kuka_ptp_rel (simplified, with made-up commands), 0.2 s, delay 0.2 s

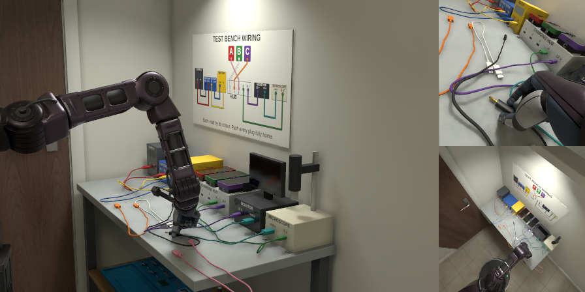R joints 131 63 124 100 -76 -55 -133, 231 -527 12, 16 26 -95, 85 -53 0, 8, tips 14 25 104, 13 54 105, 5 36 62, -8 34 56, -18 32 50. Torso joints 643. Base. Camera -1114 -300 523, 95 -25 -19, -25 -97 0

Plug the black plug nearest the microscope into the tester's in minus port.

GRIP(0.0)
SET_thumb({thumb_x 0.2, thumb_y 1.9, thumb_z 0.2})
SET_index({index_x 0.1, index_y -2.7, index_z 0.3})
